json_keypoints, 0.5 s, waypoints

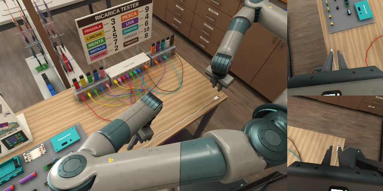R 394 -121 88, 5 -38 -92, -99 -11 -1, 23. L 381 446 89, 3 38 -92, 100 -7 0, 19. Base. Camera 83 579 876, 49 -34 -80, -56 -83 1
{"right": {"points": [387.8, -74.8, 198.6, 415.0, -118.7, 88.2, 372.2, -123.2, 87.8]}, "left": {"points": [376.7, 400.1, 199.7, 400.1, 444.5, 88.9, 361.1, 447.4, 88.7]}, "base": [0.0, 0.0, 0.000]}

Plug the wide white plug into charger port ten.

{"right": {"points": [370.7, -77.1, 176.9, 394.3, -123.1, 66.4, 351.2, -124.3, 66.1]}, "left": {"points": [361.8, 410.9, 178.1, 382.2, 457.5, 67.6, 343.1, 458.0, 67.6]}, "base": [0.2, 0.0, 0.000]}
